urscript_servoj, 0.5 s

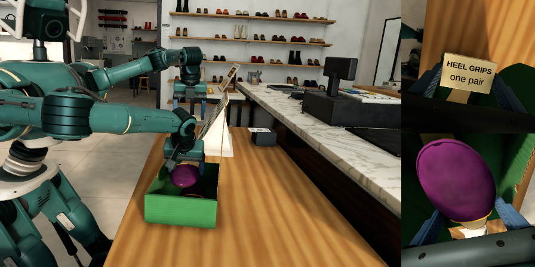R joints 96 30 -104 91 -64 52 -40, 490 -12 125, -1 54 -84, -100 -2 0, 86. L joints 114 33 -99 93 -74 103 -22, 464 172 256, -2 17 -98, 99 17 1, 84. Torso joints 353. Base. Camera 634 -893 484, -11 96 -26, 99 13 5
servoj([1.6816, 0.5295, -1.8167, 1.5886, -1.1100, 0.9124, -0.7055]) # right
rq_move(57) # right
servoj([1.9905, 0.5781, -1.7308, 1.6191, -1.2889, 1.7902, -0.3857]) # left
rq_move(61) # left
set_torso([0.353])
set_base([0.000, 0.000, 0.0000])

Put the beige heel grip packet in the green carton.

servoj([1.5560, 0.4624, -1.8642, 1.4483, -1.1227, 0.8341, -0.8223]) # right
rq_move(22) # right
servoj([2.0029, 0.5744, -1.7241, 1.6071, -1.2787, 1.8054, -0.3916]) # left
rq_move(65) # left
set_torso([0.345])
